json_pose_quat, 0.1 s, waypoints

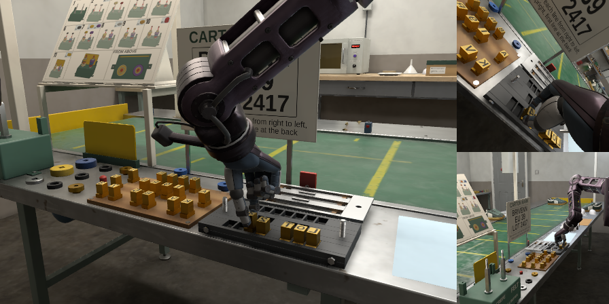R 381 -160 27, -6 -14 -99, 100 -2 -5, 5, tips 13 27 105, 13 51 106, 6 37 55, -8 35 49, -18 34 45. Base. Camera -54 -371 242, 84 48 -24, 49 -87 -1
{"arm": {"position": [0.381, -0.160, 0.027], "rotation": [0.029, 0.712, 0.699, -0.067], "gripper": 0.005, "thumb": [0.013, 0.027, 0.105], "index": [0.013, 0.051, 0.106], "middle": [0.006, 0.037, 0.055], "ring": [-0.008, 0.035, 0.049], "little": [-0.018, 0.034, 0.045]}, "base": [0.000, 0.000, 0.000]}

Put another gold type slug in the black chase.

{"arm": {"position": [0.380, -0.161, 0.024], "rotation": [0.010, 0.714, 0.700, -0.013], "gripper": 0.000, "thumb": [0.014, 0.034, 0.102], "index": [0.014, 0.043, 0.104], "middle": [0.006, 0.037, 0.056], "ring": [-0.008, 0.034, 0.050]}}
